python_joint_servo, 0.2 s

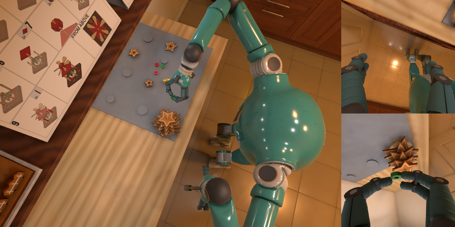R joints 128 82 -88 124 106 -49 -68, 477 -86 183, 26 51 -82, -75 64 16, 15, tips 0 -20 129, 12 13 131, -12 11 130. L joints 79 93 -12 130 -57 114 -22, 325 296 229, 0 1 -100, 0 -100 -1, 126, tips 0 75 145, 12 -74 147, -12 -74 147. Torso joints 396. Base. Camera 468 273 1058, 1 -31 -95, -100 -10 2
right.servo_j([2.236, 1.432, -1.538, 2.159, 1.849, -0.858, -1.193])
right.gripper.move(0.015)
right.move_thumb(0.000, -0.020, 0.129)
right.move_index(0.012, 0.013, 0.131)
right.move_middle(-0.012, 0.011, 0.130)
left.servo_j([1.385, 1.625, -0.202, 2.267, -1.001, 1.997, -0.380])
left.gripper.move(0.126)
left.move_thumb(0.000, 0.075, 0.145)
left.move_index(0.012, -0.074, 0.147)
left.move_middle(-0.012, -0.074, 0.147)
torso.move(0.396)
base.move(0.000, 0.000, 0.000)

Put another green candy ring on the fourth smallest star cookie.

right.servo_j([2.299, 1.284, -1.506, 2.075, 1.813, -0.908, -1.025])
right.gripper.move(0.012)
right.move_thumb(0.000, -0.019, 0.129)
right.move_index(0.012, 0.009, 0.129)
left.servo_j([1.381, 1.626, -0.201, 2.267, -1.003, 1.995, -0.382])
